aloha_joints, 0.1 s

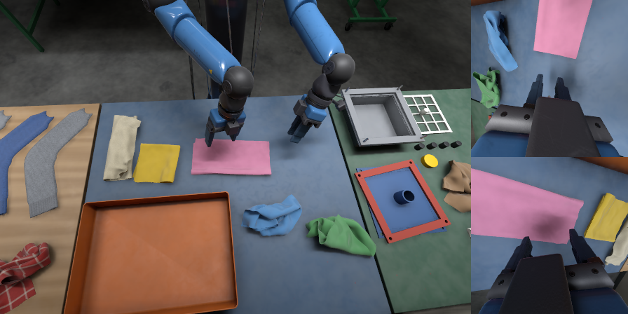R joints -40 6 84 -15 -89 16, 418 -4 92, 17 -19 -97, 39 -89 24, 78. L joints 17 -15 106 22 -75 -112, 408 233 112, 37 -26 -89, -93 0 -38, 27. Torso joints 840. Base. Camera 738 10 704, -39 5 -92, 0 100 6
[0.295, -0.268, 1.854, 0.376, -1.306, -1.961, 0.29, -0.702, 0.105, 1.458, -0.257, -1.552, 0.281, 0.82, 0.840, 0.000, 0.000, 0.000]

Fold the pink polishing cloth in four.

[0.325, -0.202, 1.834, 0.385, -1.424, -1.965, 0.29, -0.663, 0.157, 1.409, -0.171, -1.565, 0.381, 0.89, 0.840, 0.000, 0.000, 0.000]
